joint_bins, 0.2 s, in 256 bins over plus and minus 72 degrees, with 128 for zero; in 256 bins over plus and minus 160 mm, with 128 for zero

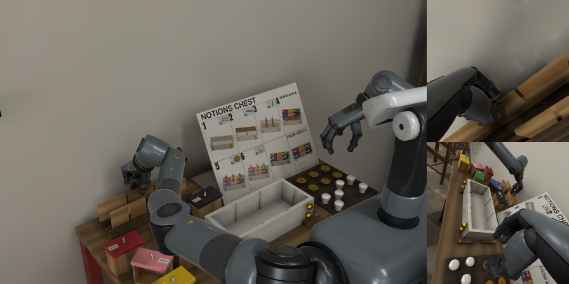R joints 12 82 9 110 112 -81 -35, 496 -351 209, 0 2 -100, 48 88 2, 43, tips 17 17 124, 26 77 125, 6 77 124, -13 40 67. L joints 73 28 -66 48 50 -57 50, 808 154 69, 0 0 -100, -99 -14 0, 0, tips 16 -40 123, 24 -56 124, 6 -56 125, -13 -40 61. Torso joints 585. Base. Camera -333 623 936, 73 -47 -50, -54 -84 0

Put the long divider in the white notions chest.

128 128 128 128 128 128 128 115 128 128 128 128 128 128 128 128 128 128 128 128 129 130 129 130 128 126 128 0 128 128 128 128 128 128 128 129 128 128 128 127 128 128 128 128
